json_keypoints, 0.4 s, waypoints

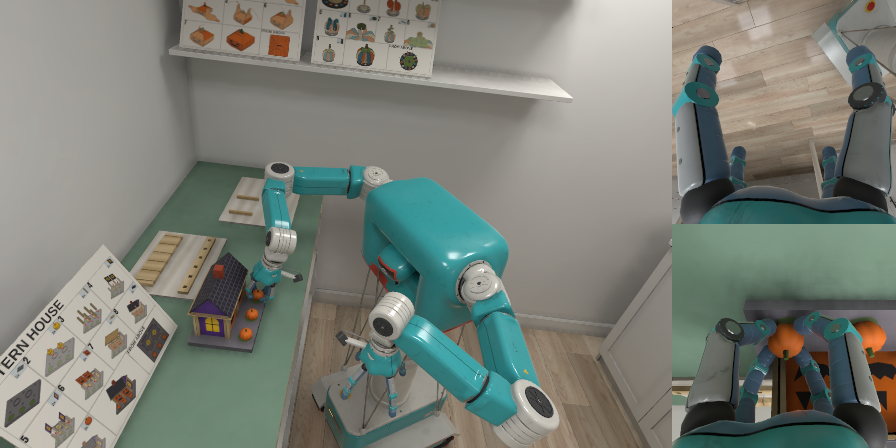R 507 -118 35, 26 -13 -96, 93 29 22, 27, tips 0 -19 123, 21 0 123, 0 21 123, -19 0 122. L 385 327 138, 0 0 -100, 0 -100 0, 126, tips 0 73 123, 73 0 123, 0 -73 123, -73 0 123. Base. Camera 768 744 934, -41 -71 -58, -89 44 10
{"right": {"points": [475.6, -102.0, 150.0, 485.1, -124.7, 30.3, 528.8, -111.3, 40.4], "thumb": [0.0, -18.8, 122.7], "index": [21.2, 0.0, 122.8], "middle": [0.0, 21.4, 122.9], "ring": [-19.5, 0.0, 122.3]}, "left": {"points": [384.9, 327.0, 258.2, 384.7, 253.9, 138.3, 384.7, 400.0, 138.2], "thumb": [0.0, 72.7, 123.1], "index": [72.8, 0.0, 123.1], "middle": [0.0, -72.8, 123.1], "ring": [-72.8, 0.0, 123.1]}, "base": [0.0, 0.0, 0.000]}

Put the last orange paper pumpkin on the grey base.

{"right": {"points": [475.8, -101.7, 150.4, 485.5, -124.0, 30.7, 528.3, -111.5, 40.6], "thumb": [0.0, -19.9, 122.7], "index": [22.2, 0.0, 122.8], "middle": [0.0, 22.5, 122.9], "ring": [-20.5, 0.0, 122.3]}, "left": {"points": [384.7, 326.9, 258.4, 384.6, 253.8, 138.4, 384.6, 399.9, 138.4]}}
